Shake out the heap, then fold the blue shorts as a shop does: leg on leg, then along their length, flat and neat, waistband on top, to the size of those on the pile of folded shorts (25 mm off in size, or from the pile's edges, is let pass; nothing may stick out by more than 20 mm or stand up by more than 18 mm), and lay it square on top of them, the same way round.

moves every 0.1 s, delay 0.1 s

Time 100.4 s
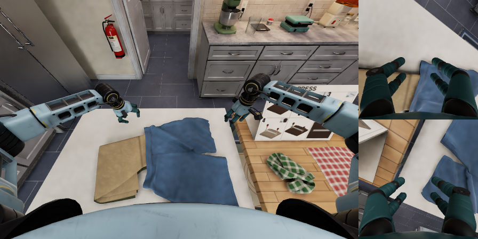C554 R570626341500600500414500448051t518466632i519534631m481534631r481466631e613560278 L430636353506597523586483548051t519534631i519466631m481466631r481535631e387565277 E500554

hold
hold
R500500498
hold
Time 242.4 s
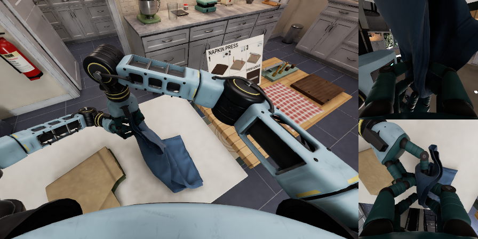C554 R455592310492600496585509552001t519490628i519507629m481508629r481493629e533552300 L455604313597500476524500597001t518509628i519492628m481490629r481507628e381570261 E500554

hold
hold
hold
hold
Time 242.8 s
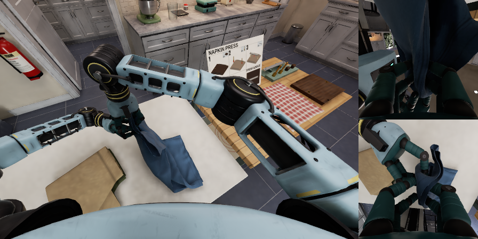C554 R455592310492600496585509552001t519490628i519507629m481508629r481493629e533552300 L455604313597500476524500597001t518509628i519492628m481490629r481507628e381570261 E500554

hold
hold
hold
R501499498r500530479
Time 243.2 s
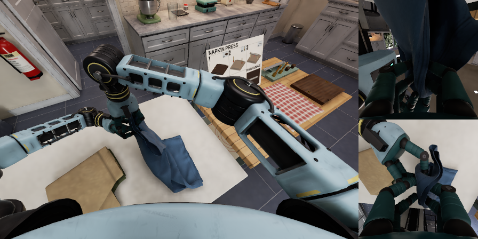C554 R455592310492600496585509552001t519490628i519507629m481508629r481493629e533552300 L455604313597500476524500597001t518509628i519492628m481490629r481507628e381570261 E500554

Rt500515493i500477486m500477486r500523486
Rt500502499i500495497m500494497r500505497
Rt500492502i500510502m500509502r500490502
Rt500490502i500513502m500511502r500487502
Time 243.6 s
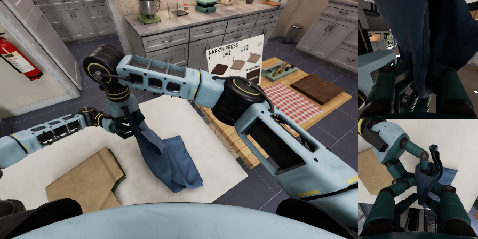C554 R455592310492600496585509552004t519489629i519508629m481510629r481491629e533552300 L455604313597500476524500597001t518509628i519492628m481490629r481507628e381570261 E500554

Rt500490502i500514502m500512502r500486502
Rt500496501i500512501r500493501
Ri500510502m500502501r500498501
Ri500509501m500499500 Lr500471480
